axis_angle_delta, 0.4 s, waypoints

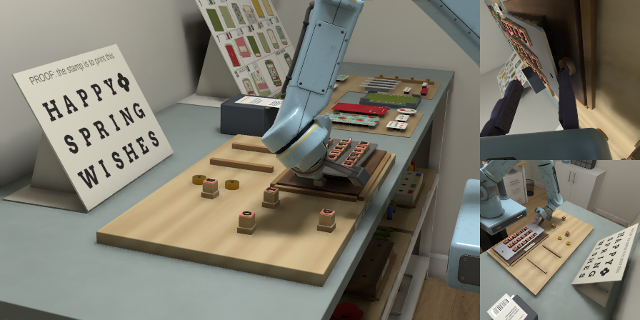R 425 89 882, 0 -83 -56, 0 56 -83, 48. Camera 135 1246 1287, 34 -89 -31, -93 -36 2

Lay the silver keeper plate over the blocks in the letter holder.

position: 0.0 0.0 -0.8; rotation: 1.00 0.04 -0.01 6.3; gripper: 4.0
